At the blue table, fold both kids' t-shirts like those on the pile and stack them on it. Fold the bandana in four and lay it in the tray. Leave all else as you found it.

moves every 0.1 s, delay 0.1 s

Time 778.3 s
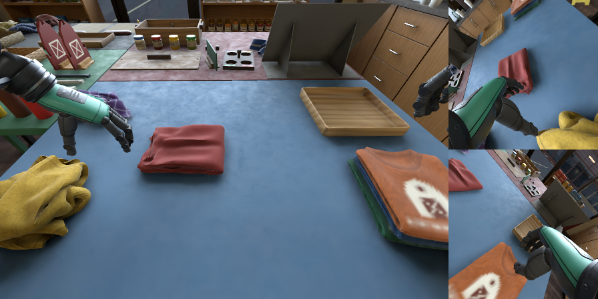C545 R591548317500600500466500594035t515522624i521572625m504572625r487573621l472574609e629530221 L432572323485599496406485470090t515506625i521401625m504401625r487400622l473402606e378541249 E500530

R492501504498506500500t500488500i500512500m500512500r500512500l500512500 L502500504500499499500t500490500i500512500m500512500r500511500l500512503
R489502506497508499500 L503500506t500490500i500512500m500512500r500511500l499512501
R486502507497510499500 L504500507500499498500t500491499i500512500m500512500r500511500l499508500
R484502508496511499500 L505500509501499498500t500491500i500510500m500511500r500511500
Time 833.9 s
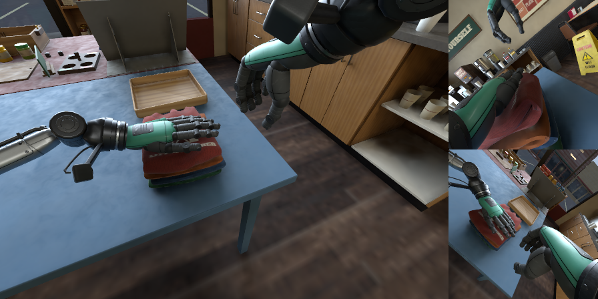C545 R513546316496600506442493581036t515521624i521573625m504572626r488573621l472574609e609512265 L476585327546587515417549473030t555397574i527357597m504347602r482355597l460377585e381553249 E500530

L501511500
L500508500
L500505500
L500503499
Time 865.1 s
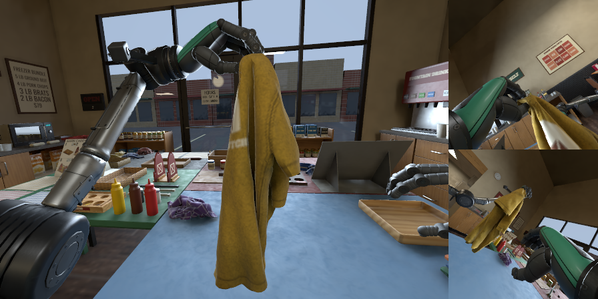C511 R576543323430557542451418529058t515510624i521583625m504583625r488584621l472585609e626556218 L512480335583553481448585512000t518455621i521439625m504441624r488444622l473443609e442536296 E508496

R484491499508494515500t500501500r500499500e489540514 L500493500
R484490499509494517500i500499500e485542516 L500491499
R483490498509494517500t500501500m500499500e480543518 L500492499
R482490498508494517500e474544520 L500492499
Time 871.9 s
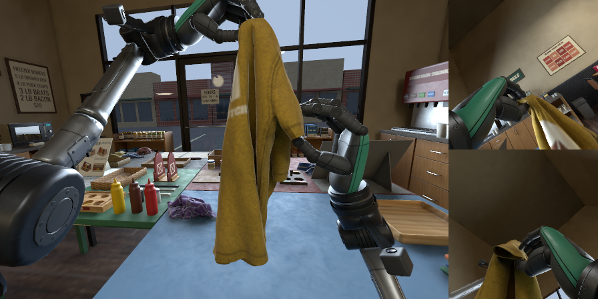C511 R529505324417447516552415490020t515530624i521564626m504565625r488563621l472565609e558602257 L512468335583553481448585512000t518455621i521439625m504441624r488444622l473443609e446520292 E508496

Rt500505500i500493500m500495500r500495500l500495500
R501500499t500505500m500495500r500496500
R501499499t500502499i500498499m500499499r500496500l500497500
Rt500510497i500495498m500497499r500495500l500495500
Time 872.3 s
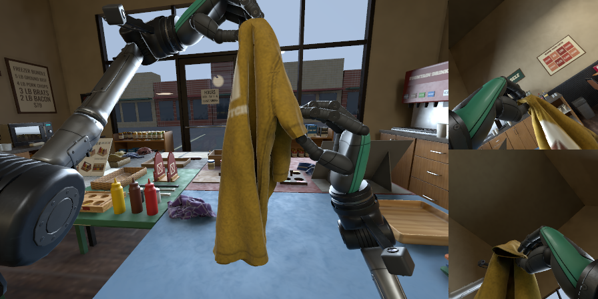C511 R529505324417447516552415490009t515535625i521558626m504560625r487558621l472560609e558602257 L512468335583553481448585512000t518455621i521439625m504441624r488444622l473443609e446520292 E508496

Rt501516495i499492497m500495499r500495500
Rt502519493i499490497m500494498
hold
Ri500491497l501499500
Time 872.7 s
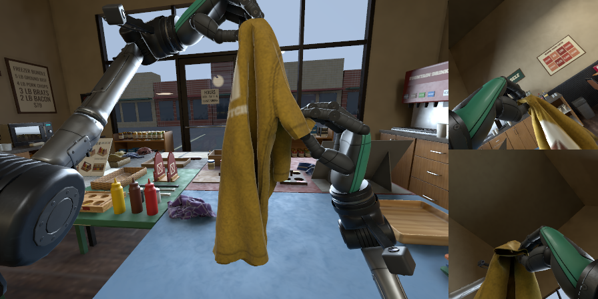C511 R529504324417447516552415490000t515543622i521556625m504555624r487553622l472556609e558602257 L512468335583553481448585512000t518455621i521439625m504441624r488444622l473443609e446520292 E508496

hold
Rt502513495r500499500l500499500
Rm500498500
Ri499490497l500499500
Ri499489496
Rt502514494m500497499r500499500l500499500
Ri499489496
hold
hold
hold
hold
R500499499l500499500
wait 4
R504496498500500498500 L500501499
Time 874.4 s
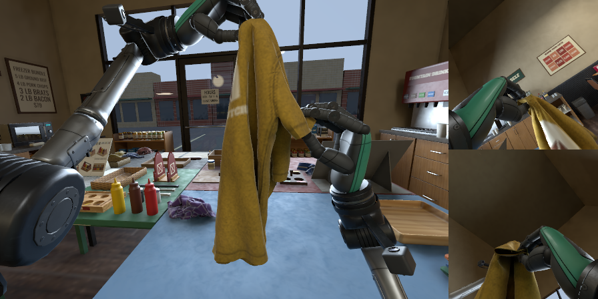C511 R529504324417447516552415490000t515543622i521556625m504554624r487551621l472552609e558602257 L512468335583553481448585512000t518455621i521439625m504441624r488444622l473443609e446520292 E508496

R509492498499500495500 L500502499
R513488497499500493500 L500503499
R515485497498501491500 L500504499
R517482496498501489500 L500506499
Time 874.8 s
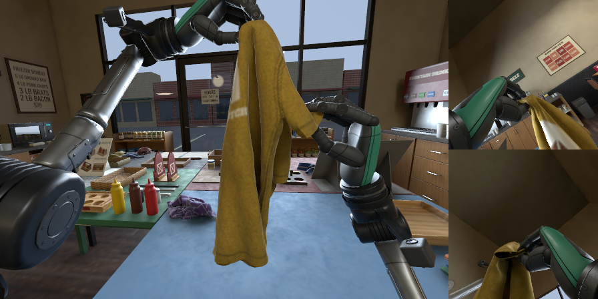C511 R532502323413453516547412491000t515543622i521556625m504554624r487551621l472552609e564600258 L512469335583553481448585512000t518455621i521439625m504441624r488444622l473443609e446522293 E508496

R518481496498501488500 L500507500
R518480497497501487500e536478505 L500507500
R517479497497501486500e531476505 L500507499
R516478497497501486500e528474506 L500507499
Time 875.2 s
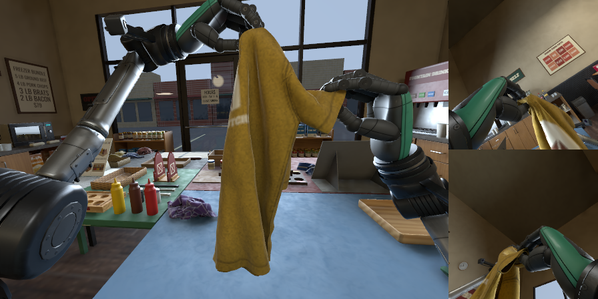C511 R539495322407469519530405494000t515543622i521556625m504554624r487551621l472552609e580593261 L512472335583553481448585512000t518455621i521439625m504441624r488444622l473443609e445526294 E508496

R515478497497502486500e525472506 L500508499
R513480498496502487500e521472505 L500509499
R509481499496502487500 L500508499
R506481500497502487500 L501509499
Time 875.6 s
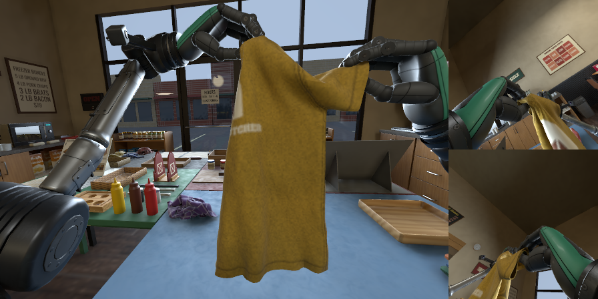C511 R545487322403490521510401498000t515543622i521556625m504554624r487551621l472552609e590581263 L513475335583553481448585512000t518455621i521439625m504441624r488444622l473443609e443531295 E508496

R504480500497502487500 L503510499
R503480501496502486500 L504511499
R503479500496503486500 L505513499
R503479500496503485500i499489496 L507514498
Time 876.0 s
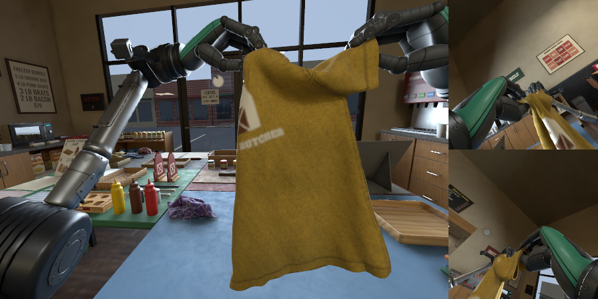C511 R547480322403510523490401503000t515543622i521556625m504554624r487551621l472552609e598566265 L514480335583553481448585512000t518455621i521439625m504441624r488444622l473443609e443536296 E508496

R503479501496503485500 L508514497
R503479501496504486500 L508513497
R502481501496504487500 L508513498
R502483501496504488500 L508512498
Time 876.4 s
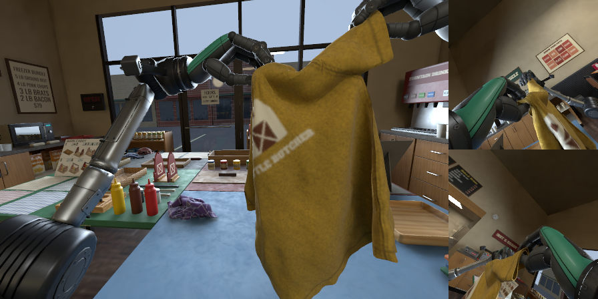C511 R549472323409532526469405509000t515543622i521556625m504554624r487551621l472552609e602549265 L517486334583553481448585512000t518455621i521439625m504441624r488444622l473443609e443542297 E508496

R501485501497503489500 L507511498
R500488500498502492500 L506509498
R500491500498502494500 L504506499
R500495500 L502503499
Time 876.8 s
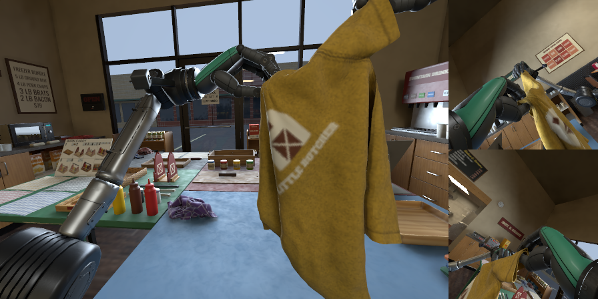C511 R549466324416547527455412515000t515543622i521556625m504554624r487551621l472552609e600535265 L520491333583553481448585512000t519455621i521439625m504441624r488444622l473443609e443547297 E508496

hold
hold
hold
hold
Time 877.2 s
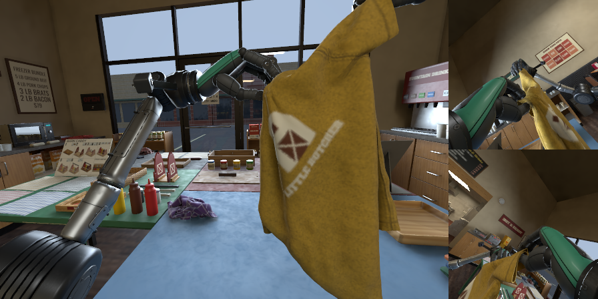C511 R549465324418550528453413516000t515543622i521556625m504554624r487551621l472552609e600533265 L521492333582553481448585512000t519455621i521439625m504441624r488444622l473443609e444547297 E508496

hold
hold
hold
hold
